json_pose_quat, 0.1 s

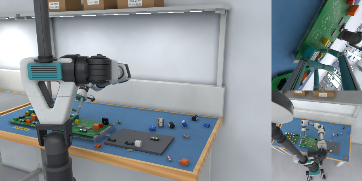R 432 76 49, -72 22 -65, -62 22 76, 50, tips 0 53 154, 20 9 202, -17 8 201. Base. Camera -1045 -452 599, 97 9 -25, 8 -100 -2
{"arm": {"position": [0.432, 0.076, 0.049], "rotation": [0.254, 0.533, -0.737, -0.329], "gripper": 0.050, "thumb": [0.000, 0.053, 0.154], "index": [0.020, 0.009, 0.202], "middle": [-0.017, 0.008, 0.201]}, "base": [0.000, 0.000, 0.000]}

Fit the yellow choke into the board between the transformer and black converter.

{"arm": {"position": [0.432, 0.077, 0.049], "rotation": [0.253, 0.532, -0.738, -0.329], "gripper": 0.035, "index": [0.017, 0.009, 0.201], "middle": [-0.016, 0.009, 0.200]}}
